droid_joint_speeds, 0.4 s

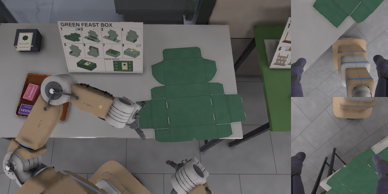R joints 124 17 -102 98 -84 31 80, 378 -158 274, 0 0 -100, 0 100 0, 126, tips 0 -74 146, 0 74 147. L joints 122 12 -102 93 -83 29 -100, 388 132 259, 0 0 -100, 0 -100 0, 126, tips 0 75 146, 0 -74 147. Torso joints 491. Base. Camera 243 -76 1297, 26 22 -94, 67 -74 1

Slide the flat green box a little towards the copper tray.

[-0.01, 0.00, -0.01, -0.03, 0.00, 0.00, -0.03, 0.00, 0.000, 0.000, 0.000, 0.000, 0.000, 0.000, 0.00, -0.02, -0.02, -0.04, 0.00, 0.01, -0.02, 0.00, 0.000, 0.000, 0.000, 0.000, 0.000, 0.000, 0.000, 0.050, -0.064, 0.140]
